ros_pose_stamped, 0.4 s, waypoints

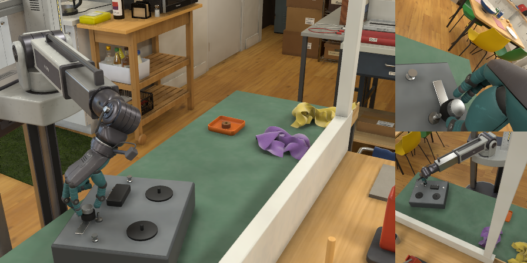R 503 -485 124, 0 2 -100, -64 -77 -1, 31, tips 15 24 122, 24 70 123, 6 70 123, -9 31 78, -18 32 70. Base. Camera 1107 -1296 777, -33 84 -43, 93 36 -1
pose: {position: {x: 0.5031, y: -0.4845, z: 0.1236}, orientation: {x: -0.940, y: 0.340, z: 0.003, w: 0.008}}
gripper: {position: 0.0310}
thumb: {thumb_x: 0.0150, thumb_y: 0.0244, thumb_z: 0.1219}
index: {index_x: 0.0241, index_y: 0.0701, index_z: 0.1234}
middle: {middle_x: 0.0063, middle_y: 0.0705, middle_z: 0.1232}
ring: {ring_x: -0.0086, ring_y: 0.0314, ring_z: 0.0783}
little: {little_x: -0.0178, little_y: 0.0324, little_z: 0.0699}
base: {forward: 0.0000, left: 0.0000, turn_left: 0.000}

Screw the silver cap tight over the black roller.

pose: {position: {x: 0.5025, y: -0.4840, z: 0.1239}, orientation: {x: -0.991, y: -0.136, z: 0.002, w: 0.003}}
gripper: {position: 0.0315}
thumb: {thumb_x: 0.0148, thumb_y: 0.0245, thumb_z: 0.1219}
ring: {ring_x: -0.0086, ring_y: 0.0309, ring_z: 0.0777}
little: {little_x: -0.0176, little_y: 0.0328, little_z: 0.0709}
base: {forward: 0.0005, left: -0.0002, turn_left: 0.000}
